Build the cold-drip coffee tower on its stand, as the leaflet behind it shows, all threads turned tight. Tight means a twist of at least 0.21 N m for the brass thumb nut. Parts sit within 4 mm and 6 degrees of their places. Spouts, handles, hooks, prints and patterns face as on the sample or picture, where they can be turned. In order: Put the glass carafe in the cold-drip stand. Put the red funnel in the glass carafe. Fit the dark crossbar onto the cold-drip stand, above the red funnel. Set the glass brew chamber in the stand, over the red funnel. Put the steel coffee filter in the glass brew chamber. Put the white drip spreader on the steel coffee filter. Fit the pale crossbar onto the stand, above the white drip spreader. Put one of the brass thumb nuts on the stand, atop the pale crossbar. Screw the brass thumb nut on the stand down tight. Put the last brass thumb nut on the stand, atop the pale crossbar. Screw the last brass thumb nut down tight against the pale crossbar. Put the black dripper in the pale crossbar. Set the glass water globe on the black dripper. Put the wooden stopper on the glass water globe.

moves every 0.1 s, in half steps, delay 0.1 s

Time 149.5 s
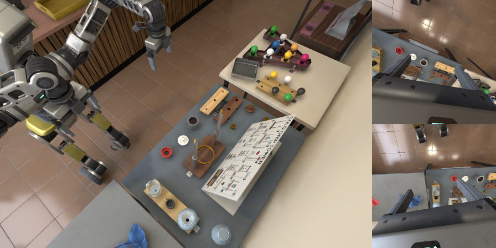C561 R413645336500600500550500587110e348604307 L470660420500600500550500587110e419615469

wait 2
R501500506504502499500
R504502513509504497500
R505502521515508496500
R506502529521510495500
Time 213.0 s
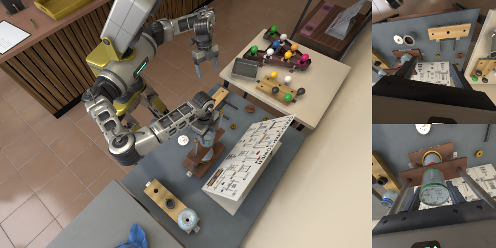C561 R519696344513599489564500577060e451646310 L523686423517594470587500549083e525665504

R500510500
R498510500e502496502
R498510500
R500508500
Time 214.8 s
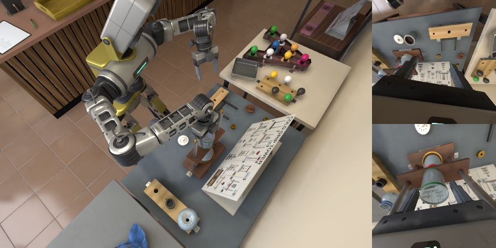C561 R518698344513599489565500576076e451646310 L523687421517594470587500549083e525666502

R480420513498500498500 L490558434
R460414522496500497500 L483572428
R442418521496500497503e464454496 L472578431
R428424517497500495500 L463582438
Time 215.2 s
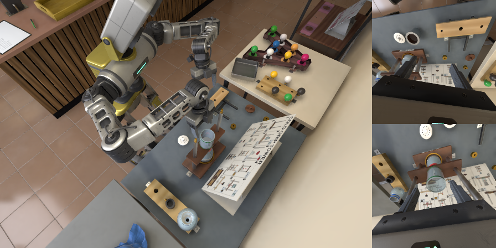C561 R512681347515598487565500576077e448639311 L520701407517594471587500549083e530671491

R421438500497500495500 L456586444
R415454474495500495500 L451588452
R412470452495500495500 L450582456
R415482438495500495500 L454574458
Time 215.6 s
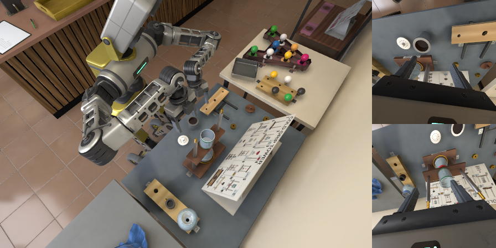C561 R493668343520597484564500576079e431634305 L510721395517594471587499549083e530684475

R418488430495500495504 L463558464
R418490428493500495500 L476538474
R419492435495500495500 L488518486
R423492447495502495500e404530491 L495506495
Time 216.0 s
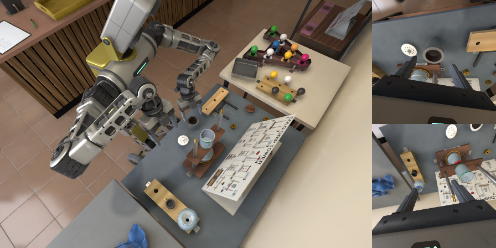C561 R477666330524595480564500577083e415639299 L504730389517594471587499549083e528690468

R437494464e426526496
R456500481498500498500 L500500500
R477504490498500500500
R492502497
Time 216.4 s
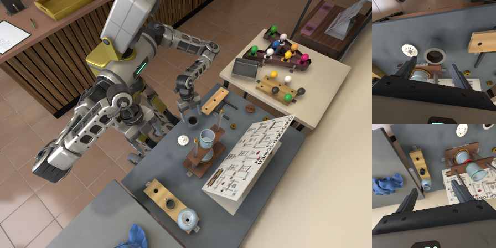C561 R465666323526594478565500576083e398646298 L504730388517594470587500549083e528690467

hold
hold
L502506500
L502516498500500502497
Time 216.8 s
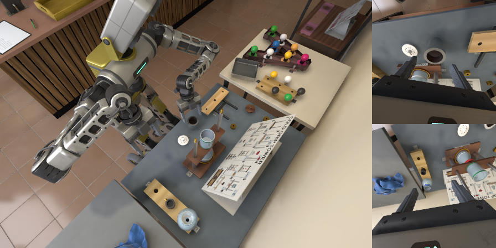C561 R465666323526594478565500576083e398646298 L504730388517594470587500549083e528690467

L503530496
L503536494
L503532494
L501522496e500502502
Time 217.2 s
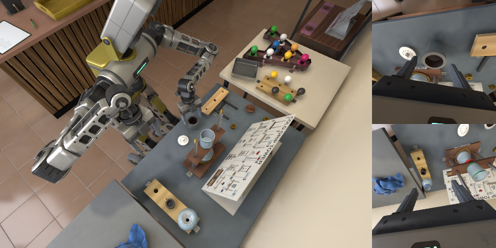C561 R465666323526594478565500576083e398646298 L505736388516594470587500549080e527693468

Le502498502
hold
L500500500
L500500500500500500460
L500500500500500500460
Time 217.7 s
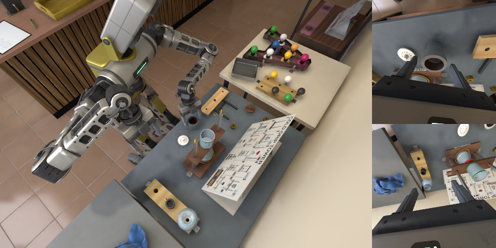C561 R465666323526594478565500576083e398646298 L505738387516594470587500549080e527693468

L500500500500500500460
L500500500500500500490
L500500500500500500490
L500500500500500500490
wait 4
L500488500
L500470498
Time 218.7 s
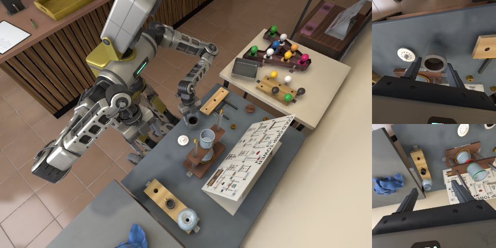C561 R465666323526594478565500576083e398646298 L505738387516594470587500549060e527693468

L503444492
L504422486
L508406473500498500500
L512400461500496500500
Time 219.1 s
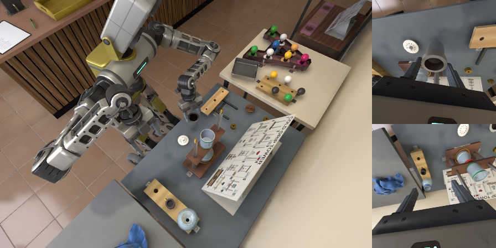C561 R465666323526594478565500576083e398646298 L506722384516594470587500550060e529686463

L511398455500496500500
L505398454
L499398455498496498500e501420443
L495398457e499406453
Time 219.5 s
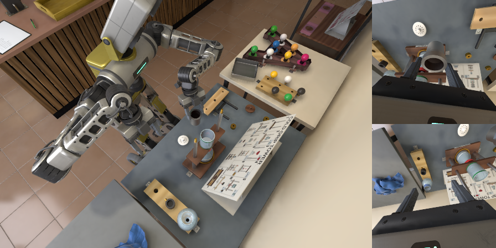C561 R465666323526594477565500576083e398646298 L507703376517594471586501551060e530678453

Re498500500 L492398458500496500500e493400456
L493398456e484404459
L502404448500496500500e477422456
L514412439e469438451
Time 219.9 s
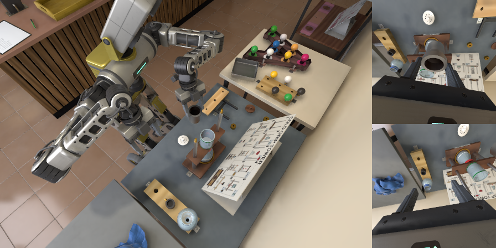C561 R465666323526594478565500576083e398646298 L506679365518594472584500554060e527653441

L532430428498496500500
L547450420
L553480421498496500500
L549504433
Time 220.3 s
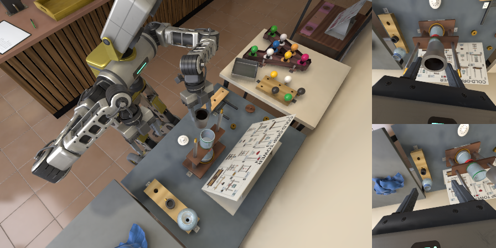C561 R465666323526594477565500576083e398646298 L514668349518594472583501556060e519645429

L533520457498498498500
L515526480
L507520495
L502508500
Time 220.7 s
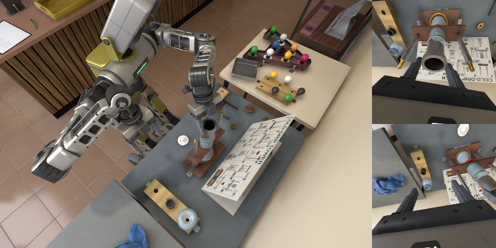C561 R465666323526594477565500576083e398646298 L519672343519594471582500557060e517647425

hold
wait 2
L500504500
L500508500
L500510500
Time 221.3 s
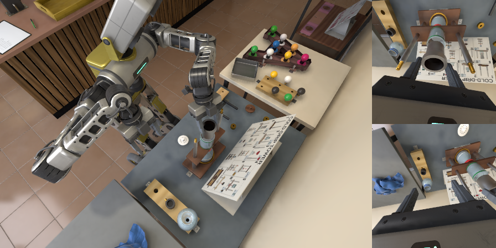C561 R465666323526594478565500576083e398646298 L519673343519594471582501557060e517648426

L500510500
L500510500
L500510500
L500512500
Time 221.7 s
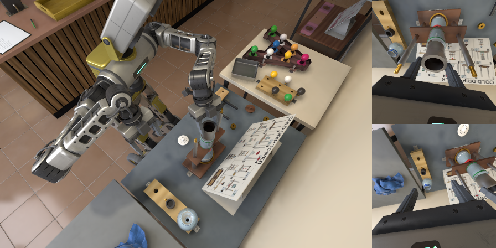C561 R465666323526594478565500576083e398646298 L519675343519594471582500557060e518649426

L500512500
L500510500
L500510500
L500510500
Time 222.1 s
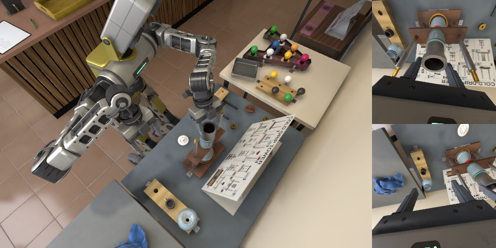C561 R465666323526594478565500576083e398646298 L519678343519594471582500557060e518650426

L500510500
L500510500
L500512500
L500512500
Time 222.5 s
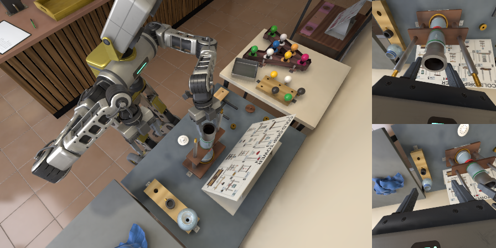C561 R465666323526594478565500576083e398646298 L519680343519594471582501557060e519652426

L500510500
L500510500
L498510500
L498512500
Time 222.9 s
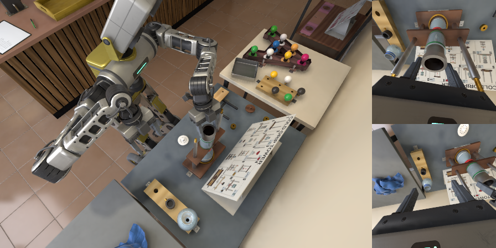C561 R465666323526594478565500576083e398646298 L519683343519594471582500557060e519654427

L500512500
L502510500
L500510502e502498500
L500510502
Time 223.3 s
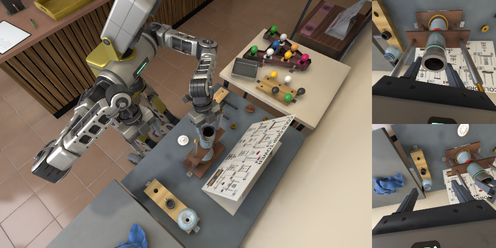C561 R465666323526594478565500576083e398646298 L519685343519594471582501557060e520655427

L500510500
L500510500
L500510500
L500510500
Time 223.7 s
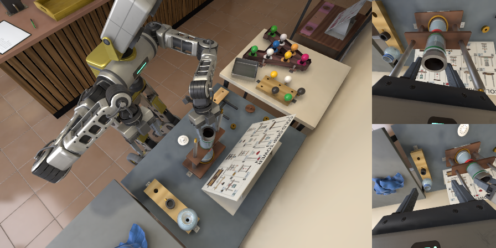C561 R465666323526594478565500576083e398646298 L519688343519594471582500557060e520656428

L500512500
L500510500
L500508500
hold
